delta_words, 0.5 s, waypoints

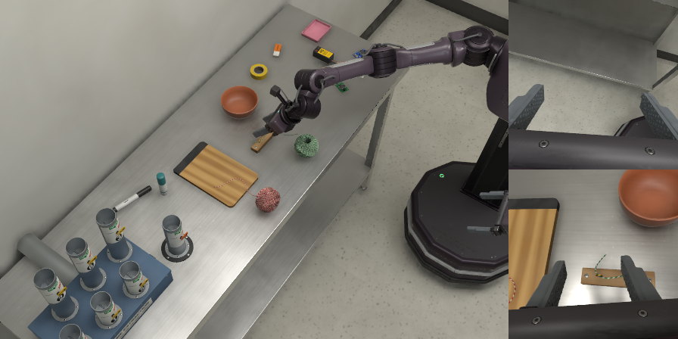R 12 1520 1224, -62 74 25, 46 9 89, 61. L 637 1530 908, -66 64 41, 46 -9 88, 110. Camera 2485, -1 82 57, 100 1 0

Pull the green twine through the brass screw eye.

R right 27 up 21 near 24 tipaway 3 tipright 4 open 9 L right 0 tipaway 0
